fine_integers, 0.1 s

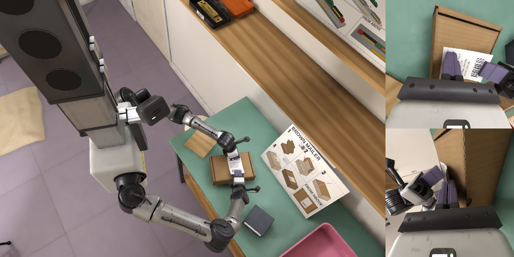R 556 -94 96, 23 89 -39, -2 -40 -92, 0. L 573 0 95, 38 -23 -90, -6 -97 23, 0. Base. Camera 243 -569 1594, 7 47 -88, 98 -18 -2
55556,-9448,9557,-19743,1722,-2128,32,57255,50,9489,28485,-156,5669,0,0,0,0

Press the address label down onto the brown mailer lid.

55545,-9550,9655,-19751,1721,-2154,1432,57152,53,9216,28500,-155,5642,0,-3,-8,-3
